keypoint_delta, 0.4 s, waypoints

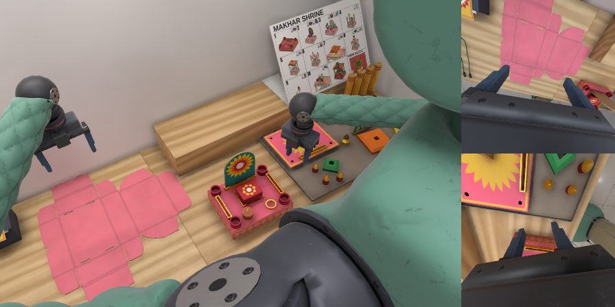R 184 923 819, 0 100 0, 78 0 -62, 52. L -454 725 661, 0 100 0, 83 0 56, 110. Base. Camera 1043, -3 74 67, 100 4 0

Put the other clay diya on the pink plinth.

R598510607494501495504501509 L500500501501500499501500499 B500500500
